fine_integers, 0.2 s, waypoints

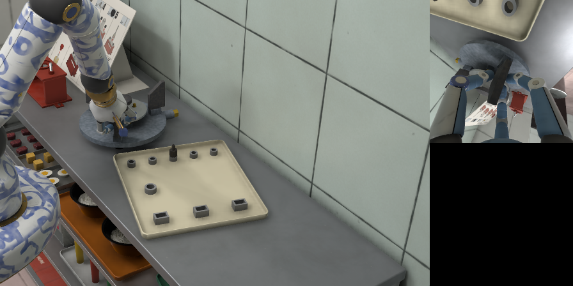R 485 121 94, 45 38 -81, -70 71 -5, 21, tips 0 -23 146, 12 10 145, -14 10 144. Base. Camera -466 -1195 1040, 60 60 -53, 72 -69 4
48506,12147,9432,-9825,23318,2485,2109,0,-2331,14648,1152,1035,14509,-1380,964,14392,0,0,0

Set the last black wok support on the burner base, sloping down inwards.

48513,12152,9446,-9826,23318,2484,3490,0,-2636,14646,2081,1335,14607,-2180,1264,14592,-11,-6,1
